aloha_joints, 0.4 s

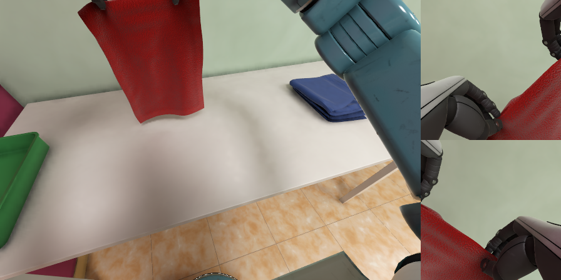R joints 112 18 -64 75 46 -81 52, 684 -84 1226, 41 9 -91, 91 0 41, 4, tips 16 42 121, 21 60 124, 4 61 124. L joints 136 20 -102 75 72 -61 65, 683 78 1227, 41 -9 -91, -91 0 -41, 1, tips 16 -41 123, 21 -57 125, 4 -58 124. Torso joints 242. Base. Head -16 48. Camera 170 -22 1294, 64 -18 -74, -28 -96 0
[2.365, 0.352, -1.784, 1.312, 1.254, -1.056, 1.129, 0.01, 0.016, -0.041, 0.123, 0.021, -0.057, 0.125, 0.004, -0.058, 0.124, 1.960, 0.313, -1.111, 1.316, 0.807, -1.414, 0.900, 0.04, 0.016, 0.042, 0.121, 0.021, 0.060, 0.124, 0.004, 0.061, 0.124, 0.242, 0.000, 0.000, 0.000, -0.280, 0.839]

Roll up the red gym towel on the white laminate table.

[2.365, 0.352, -1.784, 1.312, 1.254, -1.056, 1.128, 0.00, 0.017, -0.051, 0.119, 0.021, -0.048, 0.122, 0.004, -0.054, 0.123, 1.960, 0.312, -1.111, 1.316, 0.807, -1.414, 0.900, 0.00, 0.016, 0.047, 0.119, 0.021, 0.054, 0.122, 0.004, 0.059, 0.123, 0.242, 0.000, 0.000, 0.000, -0.281, 0.839]
